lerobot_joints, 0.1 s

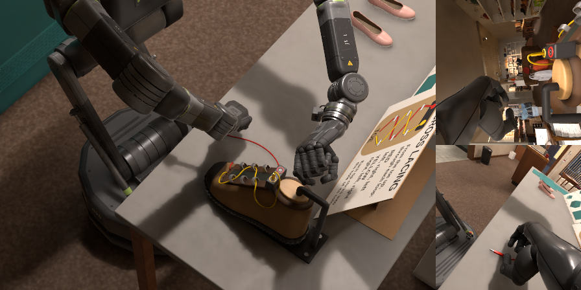R joints 98 11 -145 97 -3 19 84, 323 -7 18, -15 -3 -99, -20 98 0, 6, tips 17 32 106, 18 62 108, 7 43 74, -10 41 66, -21 39 59. L joints 95 6 -123 47 41 34 8, 689 -101 284, 76 -50 -43, 39 87 -31, 5, tips 18 -32 106, 18 -62 108, 6 -43 74, -9 -40 66, -21 -39 60. Torso joints 330. Base. Camera 1059 -810 1591, -38 40 -84, 69 72 3
{"right_j1.pos": 98.1, "right_j2.pos": 10.7, "right_j3.pos": -145.5, "right_j4.pos": 96.7, "right_j5.pos": -2.9, "right_j6.pos": 19.2, "right_j7.pos": 84.2, "right_grip.pos": 6, "right_thumb_x.pos": 17.4, "right_thumb_y.pos": 31.9, "right_thumb_z.pos": 106.4, "right_index_x.pos": 18.1, "right_index_y.pos": 62.2, "right_index_z.pos": 107.9, "right_middle_x.pos": 6.5, "right_middle_y.pos": 43.4, "right_middle_z.pos": 74.0, "right_ring_x.pos": -9.5, "right_ring_y.pos": 40.5, "right_ring_z.pos": 66.5, "right_little_x.pos": -20.9, "right_little_y.pos": 39.4, "right_little_z.pos": 59.4, "left_j1.pos": 95.2, "left_j2.pos": 5.6, "left_j3.pos": -122.9, "left_j4.pos": 46.7, "left_j5.pos": 40.7, "left_j6.pos": 33.7, "left_j7.pos": 8.2, "left_grip.pos": 6, "left_thumb_x.pos": 17.6, "left_thumb_y.pos": -31.9, "left_thumb_z.pos": 106.2, "left_index_x.pos": 18.3, "left_index_y.pos": -61.6, "left_index_z.pos": 107.6, "left_middle_x.pos": 5.9, "left_middle_y.pos": -43.1, "left_middle_z.pos": 74.2, "left_ring_x.pos": -9.5, "left_ring_y.pos": -40.3, "left_ring_z.pos": 65.7, "left_little_x.pos": -21.4, "left_little_y.pos": -38.8, "left_little_z.pos": 59.5, "t1.pos": 330.2, "forward.pos": 0.0, "left.pos": 0.0, "turn_left.pos": 0.0}

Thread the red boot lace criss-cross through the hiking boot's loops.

{"right_j1.pos": 96.7, "right_j2.pos": 11.5, "right_j3.pos": -144.7, "right_j4.pos": 96.5, "right_j5.pos": -8.1, "right_j6.pos": 18.8, "right_j7.pos": 87.4, "right_grip.pos": 6, "right_thumb_x.pos": 16.9, "right_thumb_y.pos": 31.6, "right_thumb_z.pos": 106.7, "right_index_x.pos": 18.1, "right_index_y.pos": 62.1, "right_index_z.pos": 107.9, "right_middle_x.pos": 6.5, "right_middle_y.pos": 44.3, "right_middle_z.pos": 73.3, "right_ring_x.pos": -9.5, "right_ring_y.pos": 40.5, "right_ring_z.pos": 66.5, "right_little_x.pos": -20.7, "right_little_y.pos": 39.4, "right_little_z.pos": 59.5, "left_j1.pos": 96.3, "left_j2.pos": 5.9, "left_j3.pos": -122.9, "left_j4.pos": 47.6, "left_j5.pos": 40.8, "left_j6.pos": 33.3, "left_j7.pos": 8.5, "left_grip.pos": 6, "left_thumb_x.pos": 17.6, "left_thumb_y.pos": -31.8, "left_thumb_z.pos": 106.1, "left_index_x.pos": 18.2, "left_index_y.pos": -61.3, "left_index_z.pos": 107.5, "left_middle_x.pos": 5.8, "left_middle_y.pos": -43.4, "left_middle_z.pos": 73.8, "left_ring_x.pos": -9.5, "left_ring_y.pos": -40.1, "left_ring_z.pos": 65.2, "left_little_x.pos": -21.2, "left_little_y.pos": -38.8, "left_little_z.pos": 59.5, "t1.pos": 324.0, "forward.pos": 0.0, "left.pos": 0.0, "turn_left.pos": 0.0}
